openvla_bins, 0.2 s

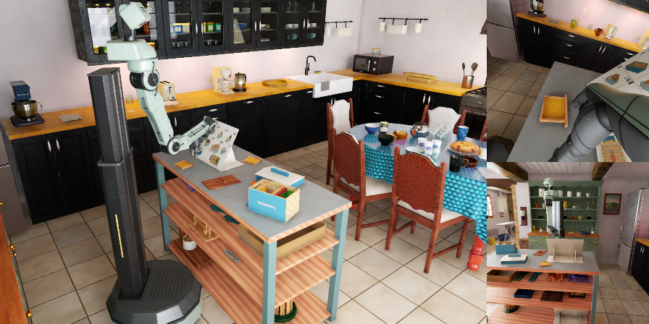R -331 -52 2470, -23 96 14, -38 -22 90, 78, tips 19 -11 148, 20 120 150, 8 52 90, -13 48 80. Base. Camera 1007, -1 -92 -39

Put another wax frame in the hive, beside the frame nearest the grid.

105 129 157 136 92 122 171 128 128 128 128 128 128 128 128 128 128 128 128 128 128 128
